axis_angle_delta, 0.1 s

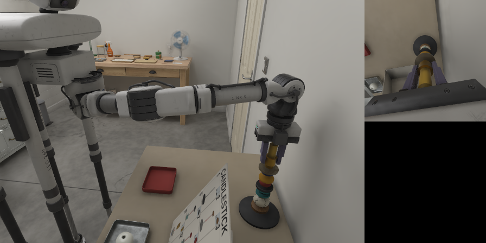R 886 -125 228, 0 -1 -100, 100 1 0, 34. Base. Camera 692 -688 617, -12 89 -44, 99 14 0

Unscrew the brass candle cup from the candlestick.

position: 0.1 0.0 0.0; rotation: 0.01 0.02 1.00 28.5; gripper: 0.0
base: 0.0 0.0 0.0
